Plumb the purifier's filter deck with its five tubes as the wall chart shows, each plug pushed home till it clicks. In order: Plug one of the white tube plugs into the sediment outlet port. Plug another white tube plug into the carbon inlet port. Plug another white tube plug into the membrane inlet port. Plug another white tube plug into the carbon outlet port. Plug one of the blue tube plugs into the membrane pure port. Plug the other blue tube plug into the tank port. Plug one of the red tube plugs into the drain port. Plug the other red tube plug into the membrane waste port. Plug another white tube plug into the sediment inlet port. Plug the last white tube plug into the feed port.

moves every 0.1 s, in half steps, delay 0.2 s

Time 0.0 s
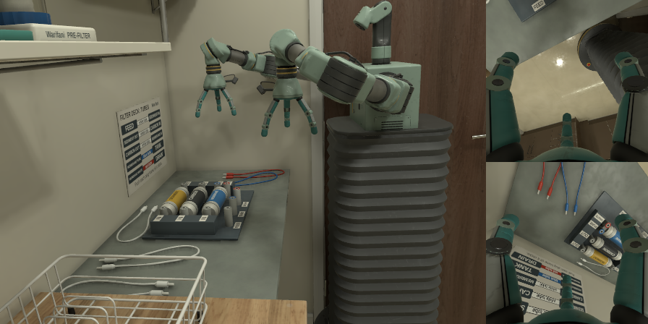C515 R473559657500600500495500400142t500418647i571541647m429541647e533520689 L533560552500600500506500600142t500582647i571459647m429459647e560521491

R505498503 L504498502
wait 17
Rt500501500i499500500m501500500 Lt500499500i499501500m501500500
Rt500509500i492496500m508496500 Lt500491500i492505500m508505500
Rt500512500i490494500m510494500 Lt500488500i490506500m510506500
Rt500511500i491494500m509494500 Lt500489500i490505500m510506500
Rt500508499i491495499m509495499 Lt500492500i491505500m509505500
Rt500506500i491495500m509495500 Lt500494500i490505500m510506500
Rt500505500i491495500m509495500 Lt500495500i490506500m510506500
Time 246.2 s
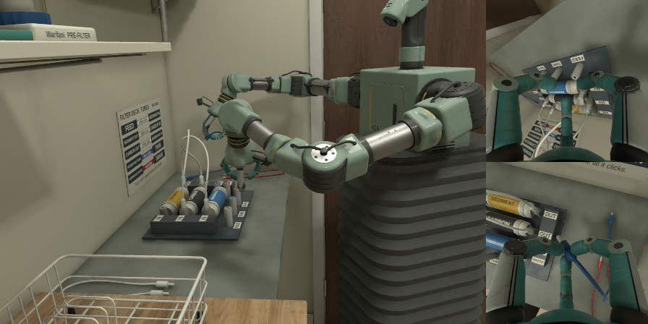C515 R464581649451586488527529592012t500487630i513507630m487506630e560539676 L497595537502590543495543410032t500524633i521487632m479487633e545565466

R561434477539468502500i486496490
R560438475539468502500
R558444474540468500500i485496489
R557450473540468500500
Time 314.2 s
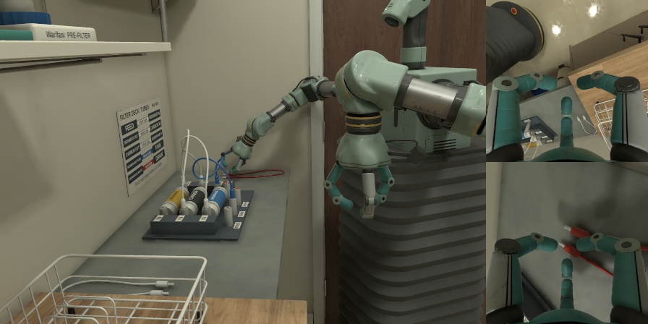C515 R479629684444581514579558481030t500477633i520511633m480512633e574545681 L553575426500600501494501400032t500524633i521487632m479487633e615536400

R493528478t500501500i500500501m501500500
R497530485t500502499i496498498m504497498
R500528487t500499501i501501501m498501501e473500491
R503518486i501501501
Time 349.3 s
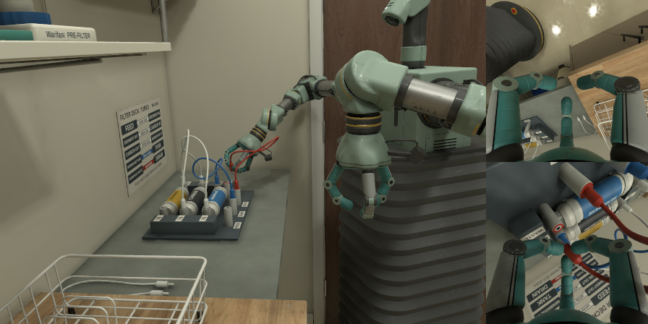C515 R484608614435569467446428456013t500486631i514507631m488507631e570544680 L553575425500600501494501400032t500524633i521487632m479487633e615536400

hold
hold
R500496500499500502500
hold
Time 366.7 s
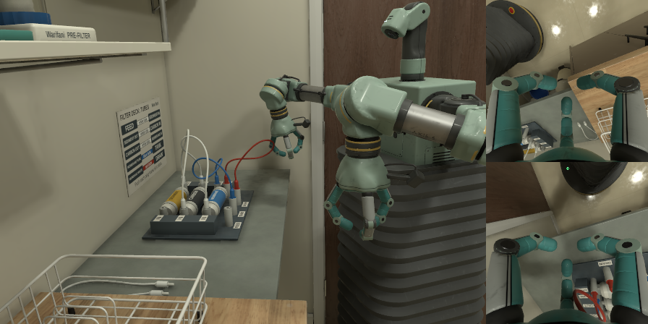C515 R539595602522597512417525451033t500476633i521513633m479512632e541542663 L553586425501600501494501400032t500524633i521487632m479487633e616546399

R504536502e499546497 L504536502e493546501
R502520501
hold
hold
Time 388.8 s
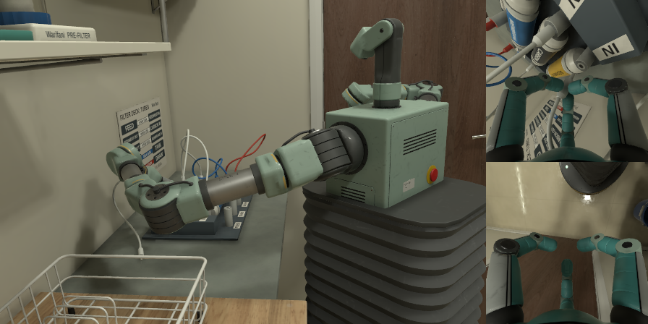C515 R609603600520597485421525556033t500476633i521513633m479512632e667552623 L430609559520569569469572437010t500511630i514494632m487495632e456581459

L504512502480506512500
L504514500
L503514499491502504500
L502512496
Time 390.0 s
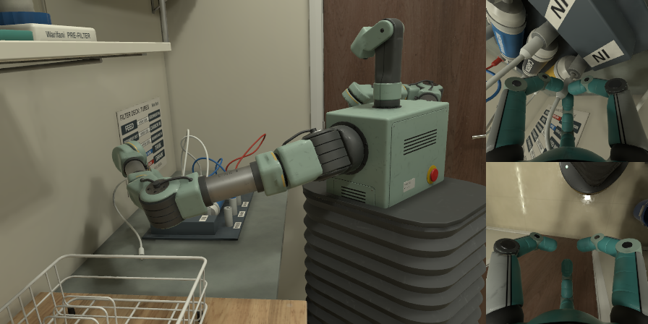C515 R609603600520597485421525556033t500476633i521513633m479512632e667552623 L431614559517578560462562431010t500511630i514494632m487494632e455579462

Lm518501487
hold
L503500499
L503506499
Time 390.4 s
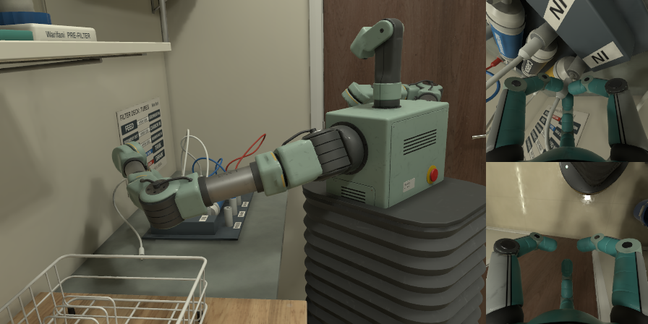C515 R609603600520597484421525556033t500476633i521513633m479512632e667552623 L430614558517578560462562431010t500511630i514494632m487494632e455579462

L503512499
L501516498
L500516500m517501488
L500510500
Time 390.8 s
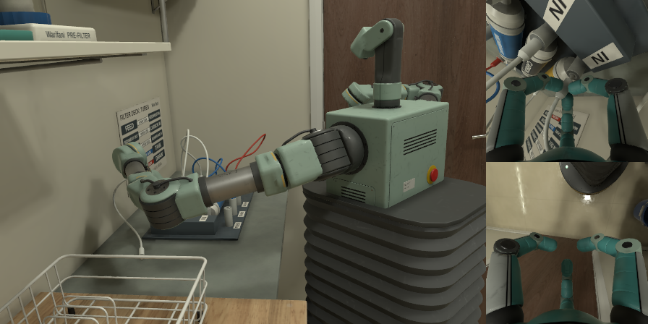C515 R609603600520597485421525556033t500476633i521513633m479512632e667552623 L431615558517578560462562431011t500511630i514493632m488493631e455580462

Li488504493m510503494
L503502499i498501499m502500499
Lt500501500i501500500m499500500
Lt500503500i503499500m498499500
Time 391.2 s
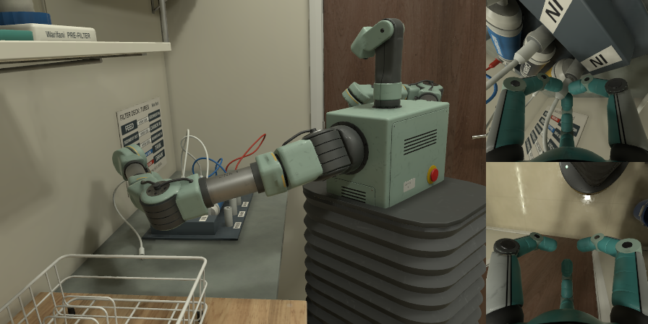C515 R609603600520597485421525556033t500476633i521513633m479512632e667552623 L430616559517578560462562431011t500511630i514493632m488493631e456580462

Lt500505500i504498500m497498500
Lt500505500m497498500
Lt500503500m498498500
Lt500503500i500499500
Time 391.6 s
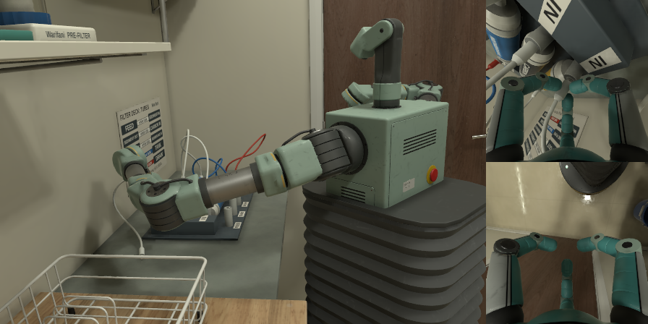C515 R609603600520597484421525556033t500476633i521513633m479512632e666552623 L430617559517578560462562431016t500514630i517492632m485493631e456581462

L503494499495500502500t500503502m499499501
L504490502481500506500t500503502i500499501m499499501
L504484505469500509500
L505480507458500512500
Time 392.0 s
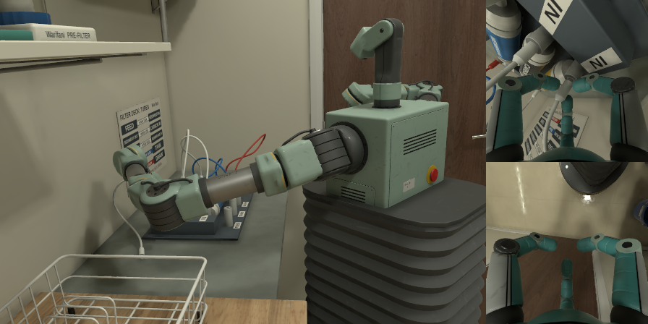C515 R609603600520597485421525556033t500476633i521513633m479512632e667552623 L431617559517578560462561431022t500518631i518491632m484491632e456580462

L505478507455500513500
L505476507452500514500
L504476505458500512500
Lm499499501
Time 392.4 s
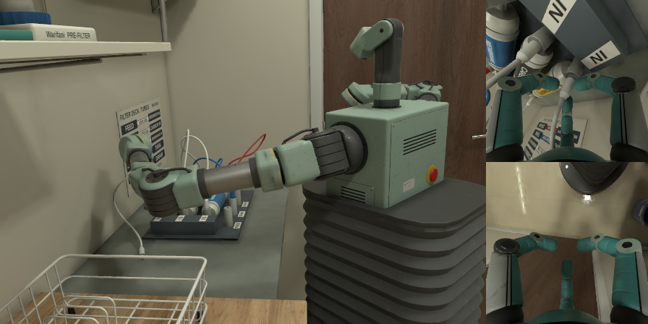C515 R609603600520597485421525556033t500476633i521513633m479512632e667551623 L431615559513589544459545421024t500520632i518490633m483490632e454574470

hold
hold
L501496498497500501500t500493501i494503500m504503500
Lt500490501i491505500
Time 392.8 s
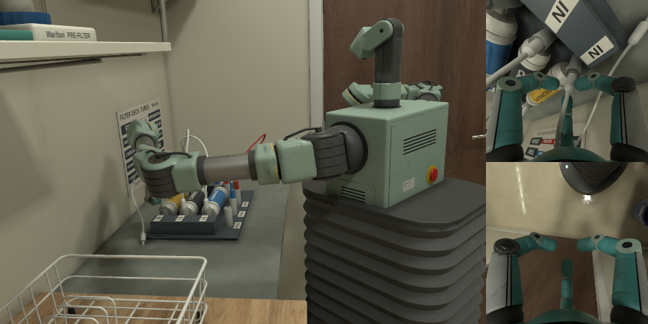C515 R609603600520597484421525556033t500476633i521513633m479512632e667551623 L431613559508596528457528414025t500520632i518490633m482490633e453568478

Lt500496500i495502500m505503500
Lt500502499i495503499m505503499
Lm505503500
Lt500496498i497502498m503501498
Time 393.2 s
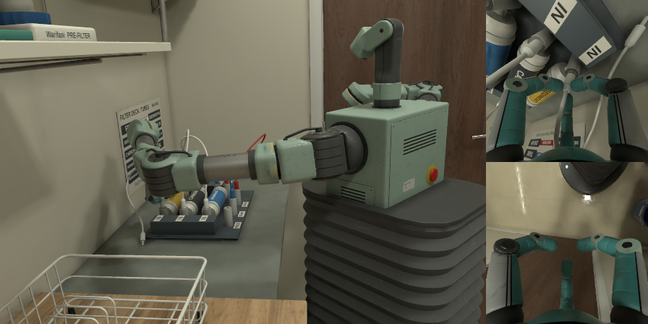C515 R609603600520597485421525556033t500476633i521513633m479512632e667551623 L431613559507596526457527414013t500514634i512493633m486492633e453567479

Lt500493497i495503496m504502496
Lt500493497i495503496m504502496
Lt500493497i494504495m505503496
Lt500492496i493505494
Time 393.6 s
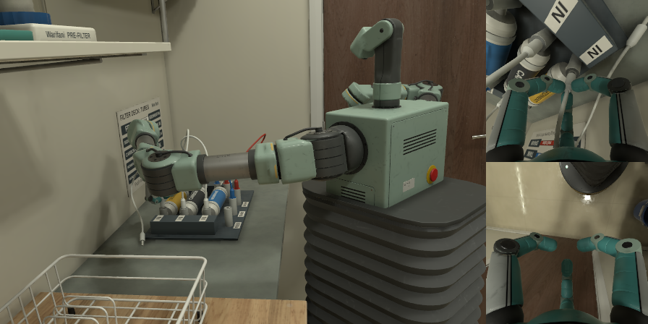C515 R609603600520597484421525556033t500476633i521513633m479512632e667552623 L431613559507596526457527414010t500515633i510494632m490494632e453567479

Li492505494m506504495
Lt500491495i491506493m507505494
hold
Lt500490494i490507492m508506493
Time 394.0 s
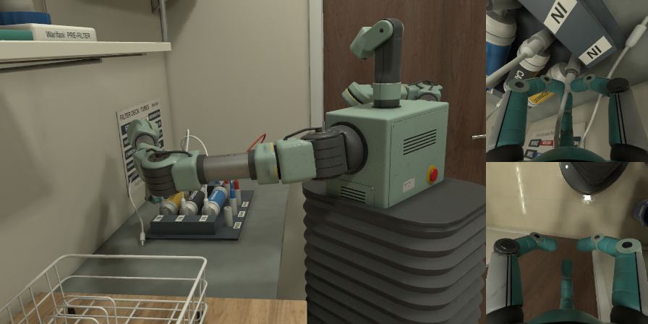C515 R609603600520597485421525556033t500476633i521513633m479512632e667552623 L431613559507596526457527414009t500514633i510493633m490493632e453567479

hold
Lt500489494i489508491m510506492
L503502499t500489493i488508490m510507491
L503510499
L503520499t500488492i486509489m512508490
L503526499
L503530499497500501500t500487492i485510488m513509489
L501530498
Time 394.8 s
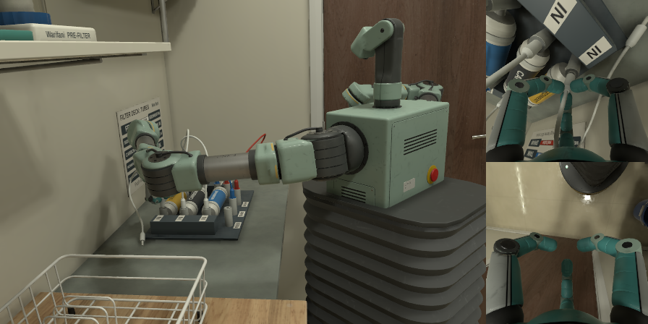C515 R609603600520597485421525556033t500476633i521513633m479512632e667551623 L431613559507596527457527414009t500514632i510493633m490493632e453567479

L501530498495500502500
hold
L501524498
L501524498
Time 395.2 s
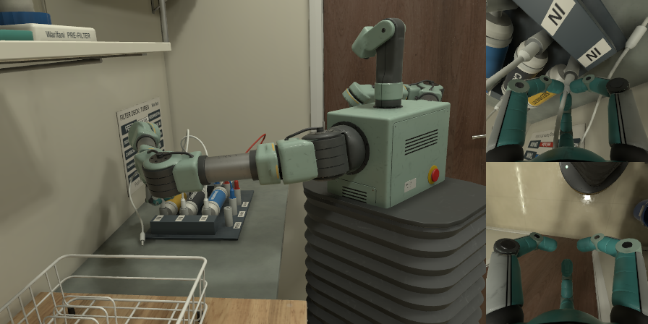C515 R609603600520597485421525556033t500476633i521513633m479512632e666552623 L431615559506596526457526414010t500513632i510492633m490492631e454568479

hold
L502526496
hold
hold
L502526496
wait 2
L500514496t500489494i487510489m512509492
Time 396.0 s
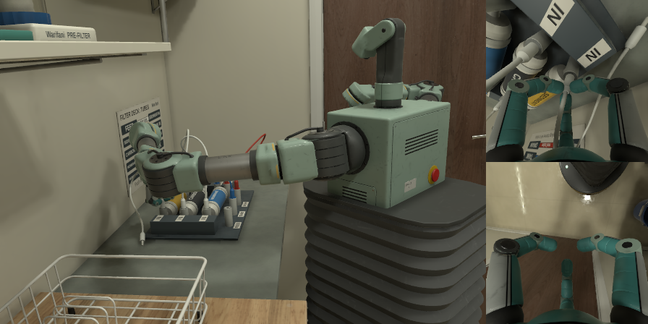C515 R610603600520597485421525556033t500476633i521513633m479512632e666552623 L431615559506596526456526414010t500513632i510492633m490492631e454568479

L501504494t500495497i494506494m505505497
L500502496t500508501i507498499m493498501
L501500494t500512502i511496500m489496502
L498498490503500499500t500513503i513494501m488495503
L498492486510500498500t500506500i508496501m493497501
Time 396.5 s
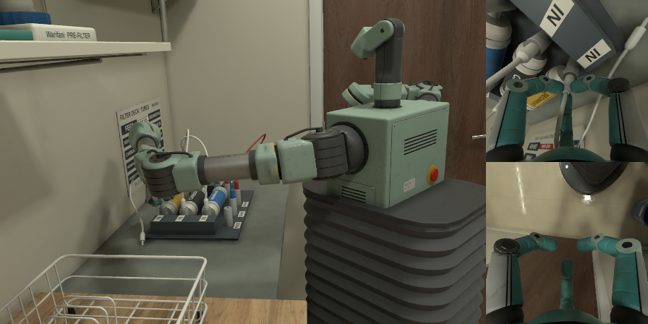C515 R609603600520597484421525556033t500476633i521513633m479512632e666552623 L431616559506597525457525413019t500519632i514491632m485491631e454568479

L497490476518500496500t500501499i503499500m498499500
L494488468524500492500t500499499
L490480454530498490500i499500500
L485468445534498490500
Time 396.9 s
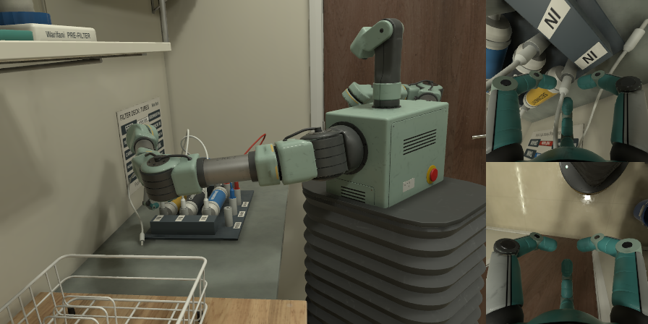C515 R609603600520597484421525556033t500476633i521513633m479512632e667551623 L430615557508595530457530415034t500525633i522488633m478488632e453569476

L485450441533500492500
L485434441529500492500
L488424449521500495500
L492422462515500497500
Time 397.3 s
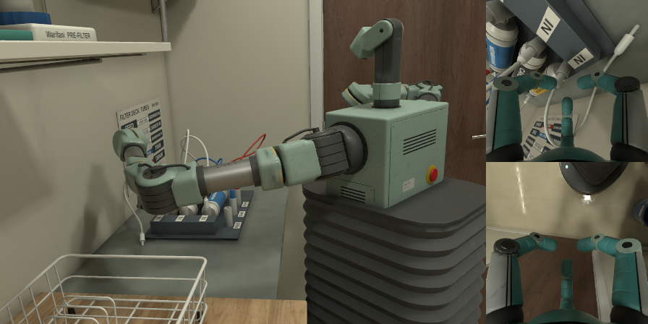C515 R609603600520597485421525556033t500476633i521513633m479512632e667551623 L428608548512587547460548422033t500525633i521488633m479488632e454571460

L496440478
hold
hold
L502494496
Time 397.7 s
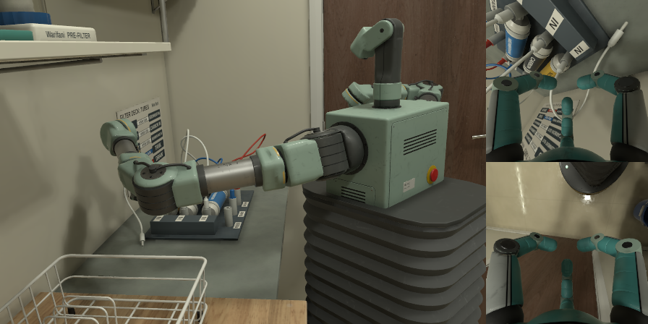C515 R609603600520597485421525556033t500476633i521513633m479512632e667551623 L426599544514584552460553425033t500525633i521488633m479488632e455568455

hold
hold
L499490502495506504500
L496484507491514509500
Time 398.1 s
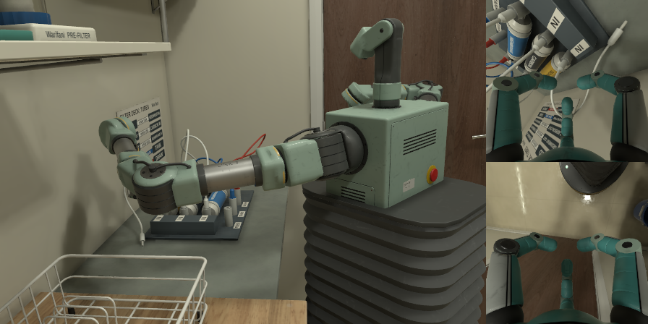C515 R609603600520597484421525556033t500476633i521513633m479512632e667552623 L426598544514584553460553425033t500525633i521488633m479488632e455568455

L491474513487522516500
L486470518483528520500
L483468520479532523500
L479468523477534522500
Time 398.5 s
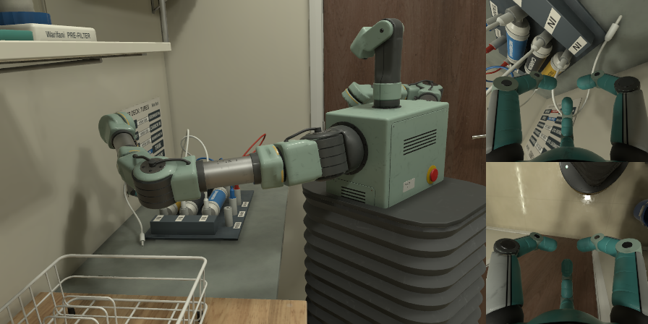C515 R609603600520597485421525556033t500476633i521513633m479512632e667552623 L425596545513587548452548426033t500525633i521488633m479488632e454566458

L477476524476536521500
L473484527476538521500
L472498528477538519500
L470510527477538519500
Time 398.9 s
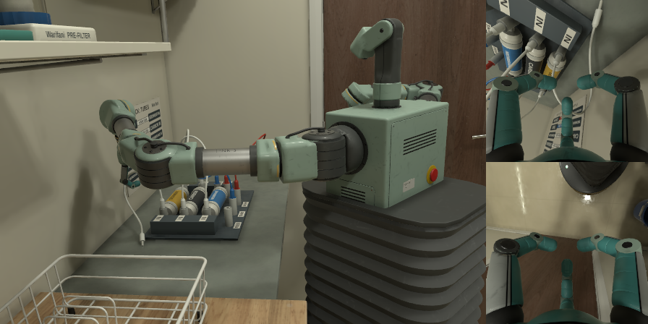C515 R609603600520597485421525556033t500476633i521513633m479512632e667551623 L421592548510593535434533432033t500525633i521488633m479488632e453559469

L470526527476538517500
L470540527476538517500
L472558528475540514500
L473574527475540514500
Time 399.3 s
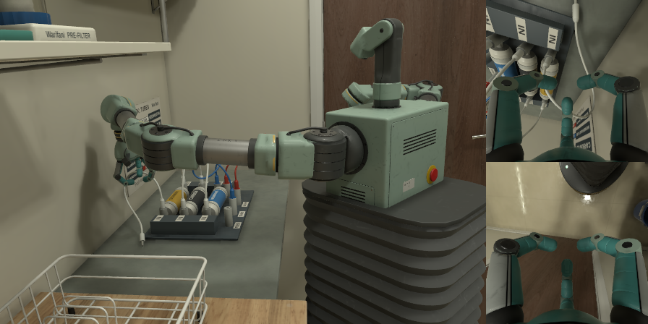C515 R609603600520597485421525556033t500476633i521513633m479512632e667551623 L416595552507597521419518444033t500525633i521488633m479488632e454553483

L475592523474538511500
L479604519477534511500
L486604513480528508500
L492596507487520504500
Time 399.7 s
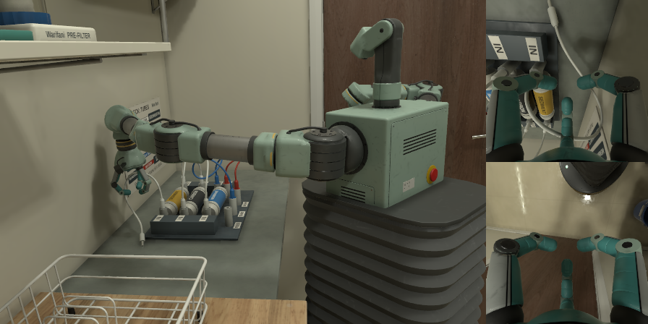C515 R609603600520597485421525556033t500476633i521513633m479512632e667551623 L412607556504600507408506461033t500525633i521488633m479488632e457553499

L497580501492512503500
L501564498
L504542497
hold
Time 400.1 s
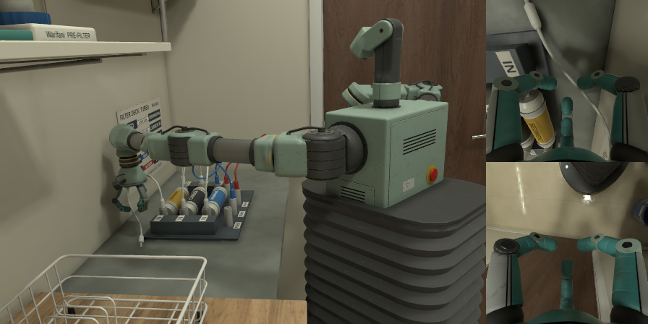C515 R609603600520597484421525556033t500476633i521513633m479512632e667551623 L409622558502600499404501471033t500525633i521488633m479488632e463560513

hold
hold
hold
hold
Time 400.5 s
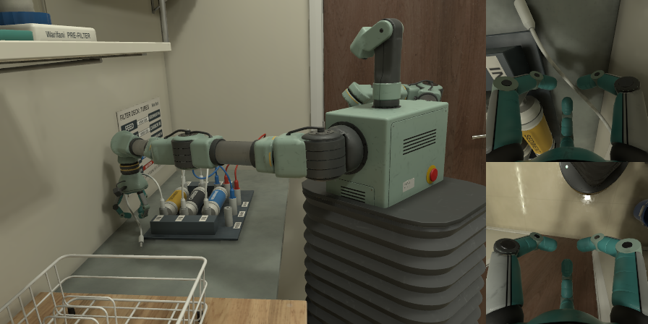C515 R609603600520597484421525556033t500476633i521513633m479512632e667551623 L409626558501600498404501472033t500525633i521488633m479488632e465563516

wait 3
L505498494502502501500i500501500
L507504495504508502500t500499500i499501500m501500500
L510510494504514502500t500497499i496503498m504502498
L509518496504518502500t500499500i499500500m501500500
L509520496504520502500t500498499i497502499m503502499
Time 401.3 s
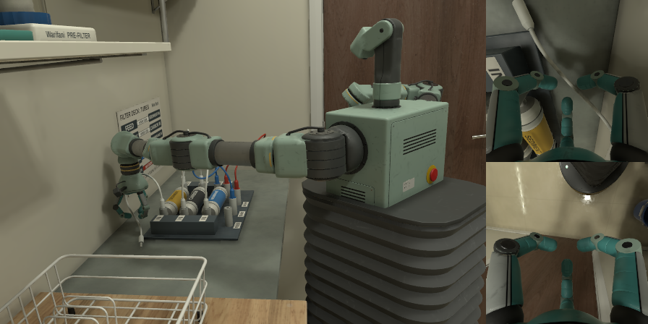C515 R609603600520597484421525556033t500476633i521513633m479512632e667551623 L409627558501600499404500474032t500524633i520488632m479488632e464564514

L506522496502516501500t500498501i499500501m501501501
L506518496t500499500i498501500m502501500
Lt500499501i500500501m501500501
Lt500499499i498502499m502501499
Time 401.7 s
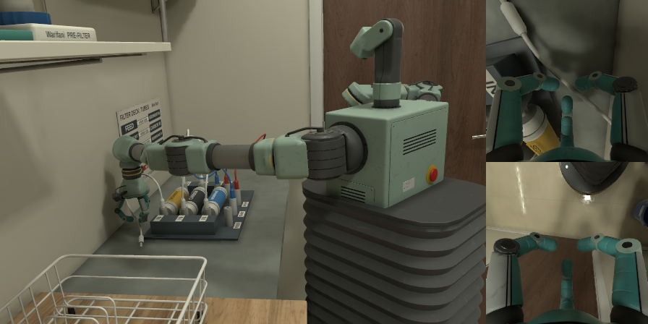C515 R609603600520597484421525556033t500476633i521513633m479512632e667551623 L410631558500600500401500484025t500521632i518490632m482490632e461566509

L505500496t500499500i500500501m500500501
hold
hold
hold
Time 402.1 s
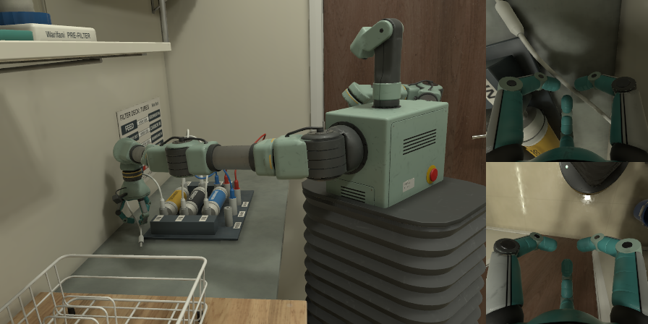C515 R609603600520597484421525556033t500476633i521513633m479512632e667551623 L410631558500600500401500484024t500520632i517490632m483490632e461567509

hold
L507498495
hold
hold
hold
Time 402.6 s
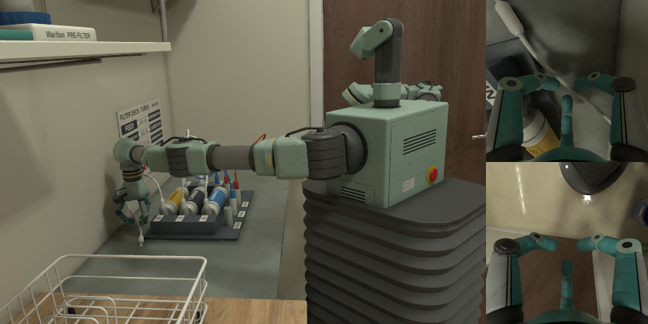C515 R609603600520597484421525556033t500476633i521513633m479512632e667551623 L410632558500600500401500484024t500520632i517490633m482490633e461567509

hold
Lt500496500i496502499m504502499
Lt500495500i495503499
Li495503500m505503500
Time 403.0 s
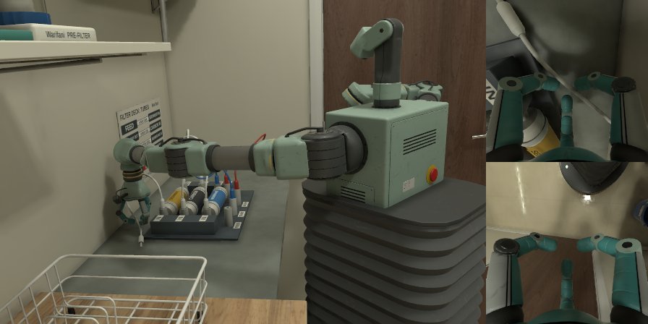C515 R609603600520597484421525556033t500476633i521513633m479512632e667551623 L410632558500600500401500484024t500520632i517490633m482490633e461567508

Lt500496500i496503500m504502500
Lt500496500i496503500m504502500
Lt500496500i495503500m504503500
Lt500495500i495503499m504503500
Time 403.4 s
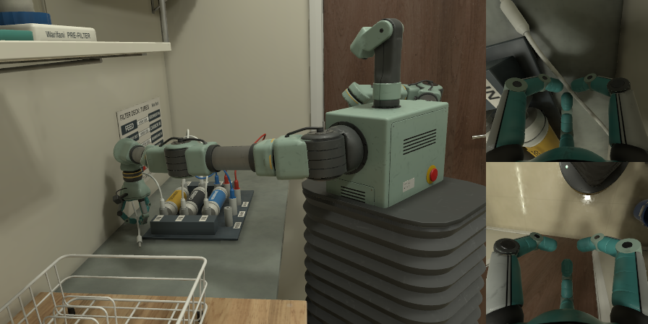C515 R609603600520597484421525556033t500476633i521513633m479512632e667551623 L410632558500600500401500484012t500515633i512493633m488493633e461567508

Lt500495500i494503499m504503500
Lt500499499i498501498m505503499
Lm506503499
Lt500495497i494504496m504502497
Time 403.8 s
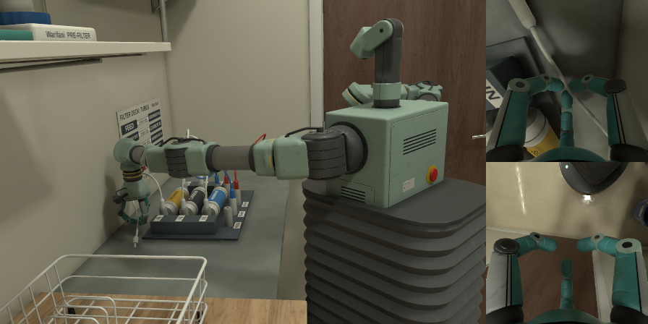C515 R609603600520597484421525556033t500476633i521513633m479512632e667551623 L410632558500600500401500484008t500512635i511493635m490494634e461567508

Lt500493496i491505494m505503495
Lm505503495
hold
hold
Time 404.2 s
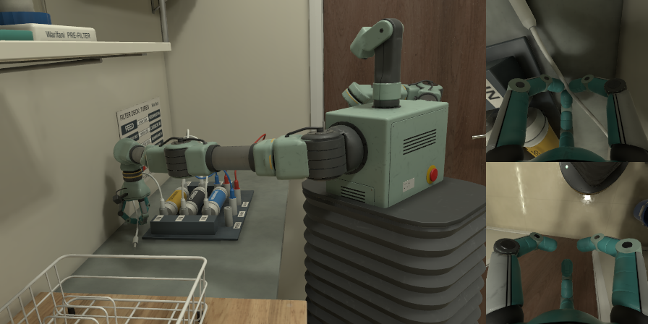C515 R609603600520597484421525556033t500476633i521513633m479512632e667551623 L410632558500600500401500484006t500512633i510494634m492495633e461567508

hold
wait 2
L505484489
L507472481500498500500
L513470453500490500500
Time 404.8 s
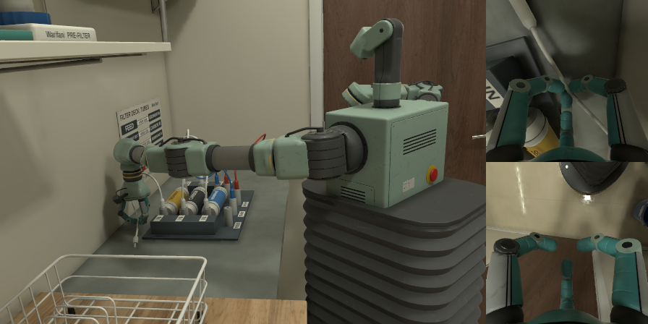C515 R609603600520597484421525556033t500476633i521513633m479512632e667551623 L410632558500600500401500484006t500512633i510494634m492495633e461567508

L522478426500480500500
L528490402500470500500
L531502390500466500500
L531512395500472500500
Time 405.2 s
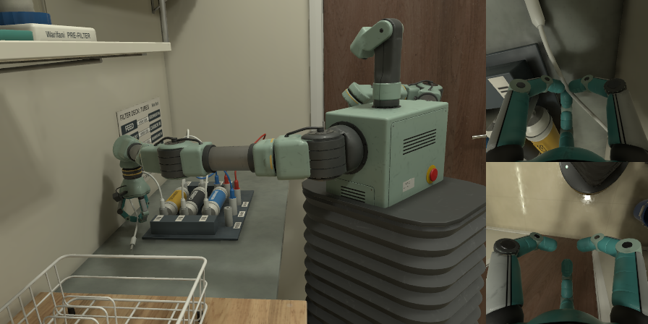C515 R609603600520597484421525556033t500476633i521513633m479512632e667551623 L412628553500600500402500480005t500512633i509494634m492495633e457565498

L528520406500482500500
L523522424
L519520440501496498500
L514514460
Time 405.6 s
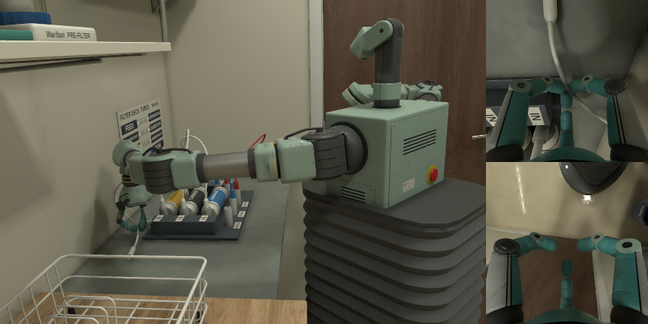C515 R609603600520597485421525556033t500476633i521513633m479512632e667552623 L416630537499600500406499465005t500512633i509494633m492495633e453566477

hold
hold
hold
hold
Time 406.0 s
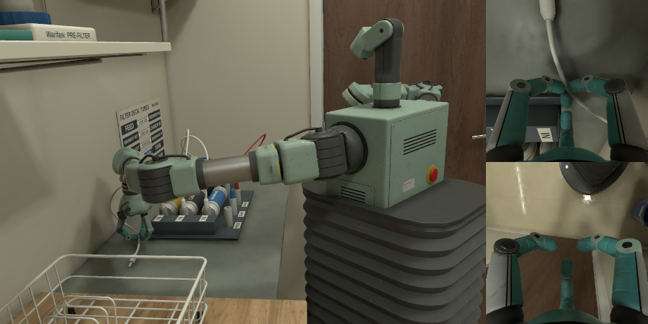C515 R609603600520597484421525556033t500476633i521513633m479512632e667552623 L418633529500600500407500464005t500512633i509494633m492495633e453568468

hold
hold
L500496500
hold
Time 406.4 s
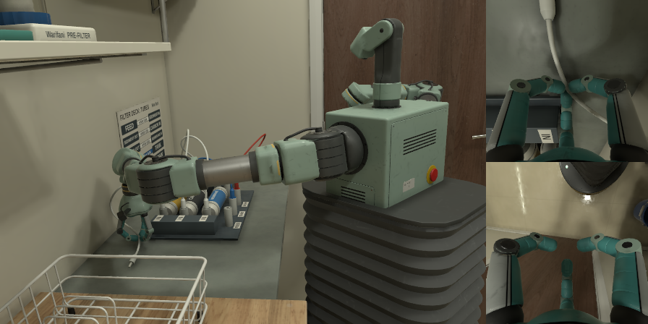C515 R609603600520597484421525556033t500476633i521513633m479512632e667552623 L418633529500600500407500464005t500512633i509494633m492495633e453568468

hold
L500498500
hold
hold
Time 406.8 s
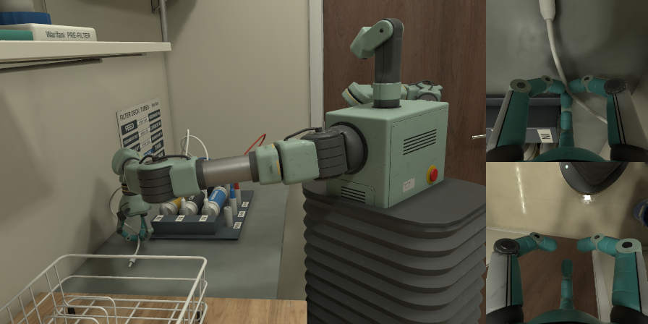C515 R609603600520597485421525556033t500476633i521513633m479512632e667552623 L418633529500600500407500464005t500512633i509494633m492495633e453568468

hold
Li494504496
Lt500499498i499502497m500501498
Lt500507499i506497498m493497499
Lt500512500i511494499m488494500
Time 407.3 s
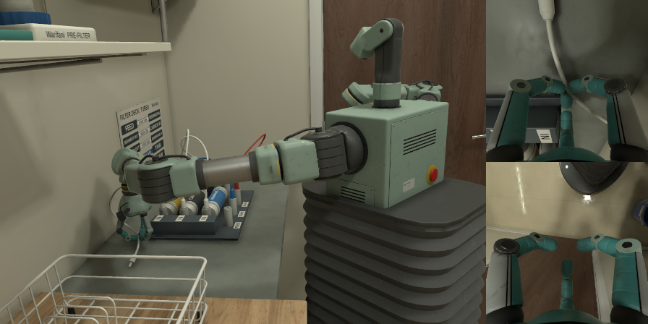C515 R609603600520597485421525556033t500476633i521513633m479512632e667552623 L417633530500600500407500464005t500512633i509494633m492495633e453568468

Lt500512501i512494501m488494501
Lt500507500
hold
Li501500500
